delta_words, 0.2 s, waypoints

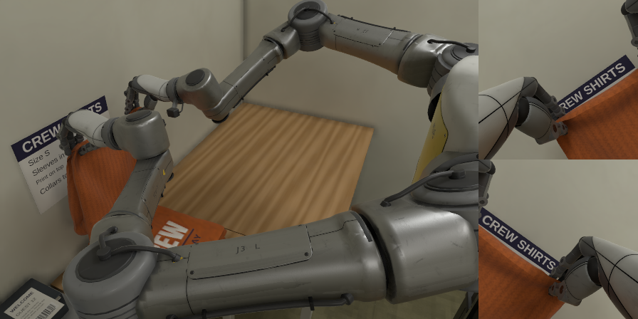R -289 434 868, -56 79 25, -72 -62 31, 3, tips 16 37 135, 26 55 136, 5 57 137, -11 54 132. L -367 434 690, -57 78 25, 72 62 -32, 3, tips 17 -39 135, 26 -57 136, 10 -58 137, -11 -53 132. Base. Camera 854, 0 56 83, 100 0 0

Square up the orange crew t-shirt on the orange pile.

R left 13 up 7 away 7 tipaway 0 close 3t507545476i492474486m500485492r500497499 L left 13 up 6 away 6 tipaway 0 close 3t507455475i493526487m495516491r500500500 B500500500
